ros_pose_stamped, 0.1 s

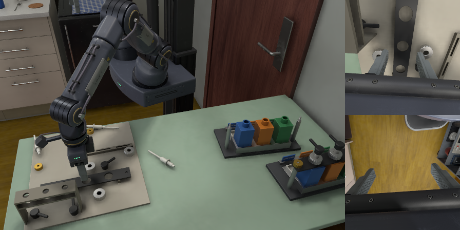R 252 -279 305, 0 0 -100, 0 100 0, 110. L 461 531 79, 0 0 -100, -22 -98 0, 54. Base. Camera 510 1196 775, -37 -69 -62, -88 47 1
right_pose: {position: {x: 0.2518, y: -0.2791, z: 0.3048}, orientation: {x: 0.000, y: -1.000, z: 0.000, w: 0.001}}
right_gripper: {position: 0.1100}
left_pose: {position: {x: 0.4609, y: 0.5309, z: 0.0794}, orientation: {x: -0.994, y: 0.111, z: 0.002, w: 0.000}}
left_gripper: {position: 0.0544}
base: {forward: 0.0000, left: 0.0000, turn_left: 0.000}

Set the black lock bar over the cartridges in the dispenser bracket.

right_pose: {position: {x: 0.2516, y: -0.2792, z: 0.3048}, orientation: {x: 0.000, y: -1.000, z: 0.000, w: 0.000}}
left_pose: {position: {x: 0.4605, y: 0.5309, z: 0.0714}, orientation: {x: -0.994, y: 0.111, z: 0.001, w: 0.004}}
